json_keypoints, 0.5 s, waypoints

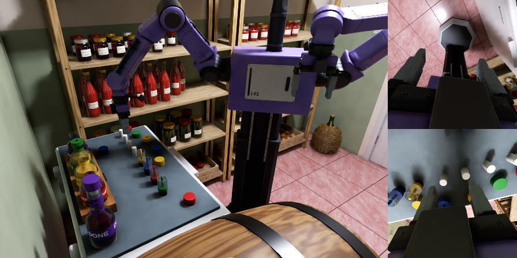R 227 -607 999, 1 0 -100, -82 -58 0, 58. L 321 103 1239, 0 0 -100, 0 -100 0, 94. Base. Camera 1154 -123 1522, -87 -16 -47, -18 98 0
{"right": {"points": [226.3, -606.4, 1118.9, 258.9, -584.7, 999.0, 195.4, -629.4, 998.8]}, "left": {"points": [320.7, 102.7, 1358.7, 320.7, 45.7, 1238.7, 320.6, 159.7, 1238.7]}, "base": [0.0, 0.0, 0.000]}

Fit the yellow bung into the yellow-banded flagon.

{"right": {"points": [121.0, -551.3, 1039.8, 154.0, -530.9, 919.8, 88.0, -571.7, 919.7]}, "left": {"points": [320.9, 102.6, 1358.7, 321.0, 45.5, 1238.7, 320.9, 159.5, 1238.6]}}
